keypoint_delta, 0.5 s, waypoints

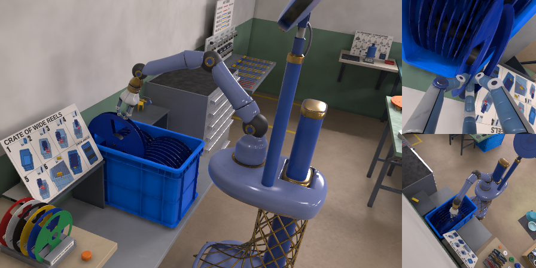R -301 785 1581, -32 95 4, -39 -9 -92, 0, tips 0 -7 145, 5 4 145, -4 4 146. Base. Camera 1293, 5 47 88, 100 -10 0

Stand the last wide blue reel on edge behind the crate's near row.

R495628501519503552477495454t500534472i462477455m538476454 B500500500
